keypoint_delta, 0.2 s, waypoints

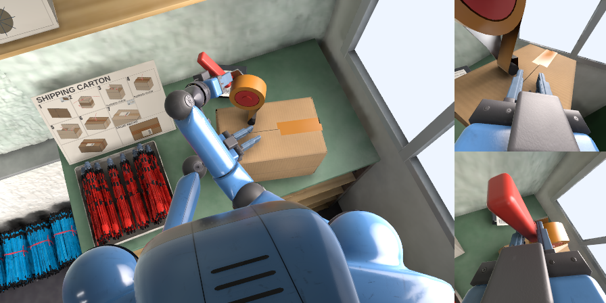R -13 1008 629, 48 55 68, 82 -56 -12, 27. L 82 1172 523, 81 16 56, 57 0 -82, 30. Base. Camera 1416, 0 93 37, 100 0 0

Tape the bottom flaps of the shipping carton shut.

R502502503520486497475518504 L504510500498502502497502502 B500500500
